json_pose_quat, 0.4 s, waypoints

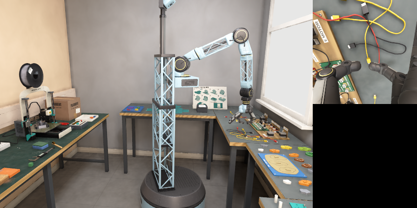R 592 -179 74, 8 4 -100, -84 54 -5, 19, tips 0 -22 158, 30 125 157, 0 20 160, -30 125 157. Base. Camera -506 -1774 635, 19 96 -21, 98 -19 0
{"arm": {"position": [0.592, -0.179, 0.074], "rotation": [0.046, -0.478, 0.877, -0.003], "gripper": 0.019, "thumb": [0.000, -0.022, 0.158], "index": [0.030, 0.125, 0.157], "middle": [0.000, 0.020, 0.160], "ring": [-0.030, 0.125, 0.157]}, "base": [0.000, 0.000, 0.000]}

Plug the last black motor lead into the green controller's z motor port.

{"arm": {"position": [0.593, -0.149, 0.042], "rotation": [0.001, -0.597, 0.802, -0.002], "thumb": [0.000, -0.023, 0.158]}}
